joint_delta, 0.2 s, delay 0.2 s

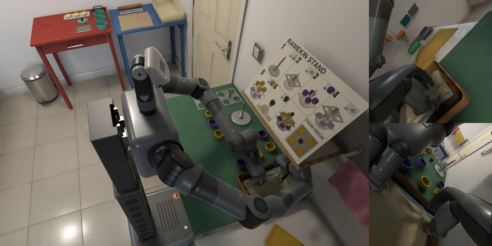R joints 52 51 -69 60 -58 49 81, 638 -176 63, 26 -1 -97, 1 100 -1, 34, tips 17 22 124, 26 72 125, 6 72 124, -15 72 121. L joints 60 22 -80 92 62 -38 -12, 484 -176 55, 14 -7 -99, 3 100 -7, 34, tips 17 -22 123, 26 -72 124, 6 -73 124, -15 -73 121. Torso joints 720. Base. Camera 5 -607 1148, 18 62 -77, 95 -30 -1

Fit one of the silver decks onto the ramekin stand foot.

R466536543554542502472509t500495500i500505500m500505500r500505500 L482535517567442501549510t500505500i500495500m500495500r500495500 B500500500
